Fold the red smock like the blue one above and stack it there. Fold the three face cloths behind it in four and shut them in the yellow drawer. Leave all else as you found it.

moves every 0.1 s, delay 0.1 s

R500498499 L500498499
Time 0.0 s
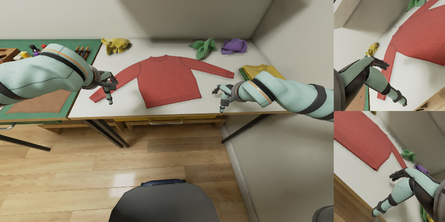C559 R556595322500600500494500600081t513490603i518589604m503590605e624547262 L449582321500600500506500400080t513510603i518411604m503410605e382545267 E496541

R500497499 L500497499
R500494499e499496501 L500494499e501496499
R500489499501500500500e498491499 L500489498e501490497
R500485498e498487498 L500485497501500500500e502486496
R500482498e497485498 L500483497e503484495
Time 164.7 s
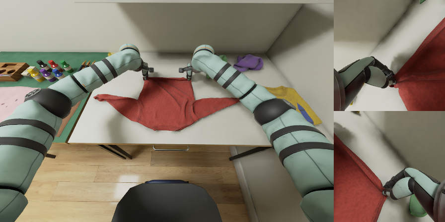C558 R530606371500600500499500600000t513532604i518541605m503538605e579570291 L470606373500600500490500400000t513468605i518457606m503461605e417562294 E500541

hold
R500499500t506537477i497476485m502489492 L499499500t506462477i496525485m501510493
R500498501t502517491i499494496m500505498 Lt502482491i498507495m500496498
R501498501t500491499i500516500m500520500 L500498501t500510499i499485500m500480501
R500499501t500480500i499521500m500526500 L500498501t500520500i499479500m500478501
R500499501t500476501i499524499m501525500 L500498501t501523500i500477499m500480500
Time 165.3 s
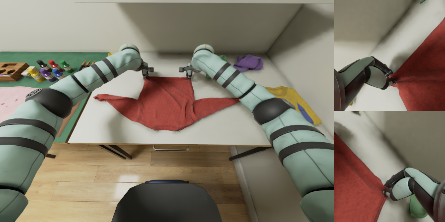C558 R530606372500600500499500600003t513532603i518548605m503548605e578570291 L470606374500600500490500400006t512469603i517451605m503450605e418562294 E500541

R500498501t500483501i499515500m501514500 L500498501t500516500i500486499m500488500
Rt500494500i500506500m500505500 L500498501t500506500i500495500m500495500
R500498500i500500501 Lt500501500
R500498500i500498500m500499500 Li500501500
L500498499t500499500
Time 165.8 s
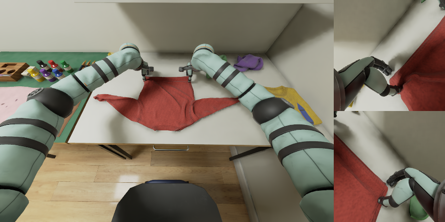C558 R530606373500600500499500600040t513513604i517565605m504566605e577570291 L470606375500600500490500400041t513488604i517434605m503434605e419562294 E500541

Li500501500
hold
R500496498 L500497499
R502489497e502493502 L498489497
R505481495 L496481494
R510478492 L491478491
R515479488500499500500 L486479489
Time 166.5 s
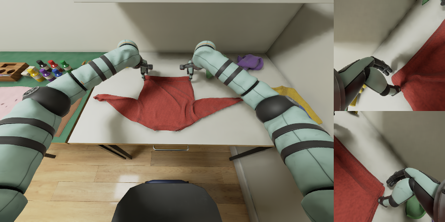C558 R531602372500600500499500600040t513513604i517565605m504566605e579567291 L469602374500600500490500400040t513487604i517434605m503434605e417560294 E500541

R522481485500498500500 L480482487
R527484483500498500500 L475484485
R529487481500498500500 L472486482
R531488479499498500500 L470489481
R532489479499497500500 L469489481e473491484
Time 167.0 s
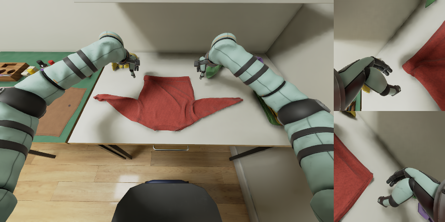C558 R543593364500600501496499600040t513513604i517565605m504566605e593565286 L457593367500600500490500400040t513487604i517435605m503434605e403557289 E500541

R533490480500497500500 L469490481
R532491479500498500500 L469490481
R532492479499498500500 L469492481
R532494479499498500500 L470494480500499500500
R532497478499498500500 L471498478500498500500
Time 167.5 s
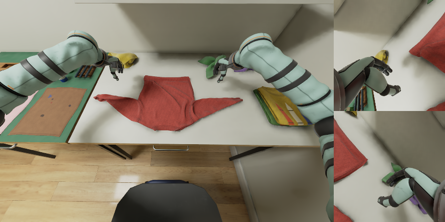C558 R561589353500600501492499600040t513513604i517565605m504566605e610562274 L440589357500600500490500400040t513487604i517435605m503434605e388552278 E500541

R531500477 L472501477499497500500
R531503477 L473503477499496500500
R530505479 L474505477499496500500
R527505480 L476505478499496500500
R523504482 L479504481500497500500
